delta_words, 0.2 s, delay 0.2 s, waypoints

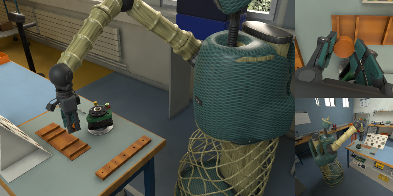R -336 668 881, -1 100 0, -55 0 83, 39. Base. Camera 805, -2 53 85, 100 3 0

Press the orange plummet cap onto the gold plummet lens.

R right 62 up 37 away 123 tipright 1 close 9 B500500500
